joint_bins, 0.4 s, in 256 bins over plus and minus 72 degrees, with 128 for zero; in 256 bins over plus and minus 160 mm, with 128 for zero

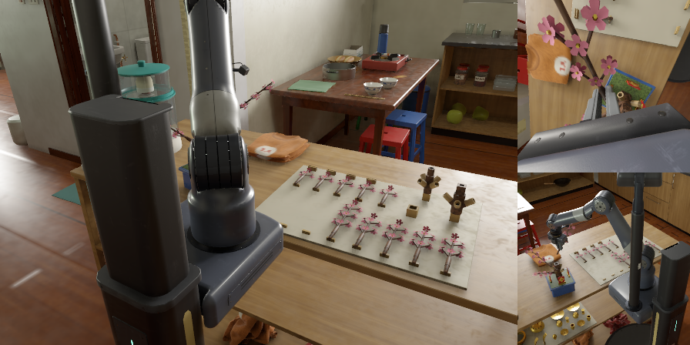R joints -38 40 71 -15 63 -76, 517 288 1029, 22 -12 -97, -86 -50 -13, 11. Torso joints 543. Base. Camera -543 -474 1449, 76 48 -44, 52 -85 -3

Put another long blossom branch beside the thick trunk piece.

126 131 124 127 126 118 1 128 128 128 128
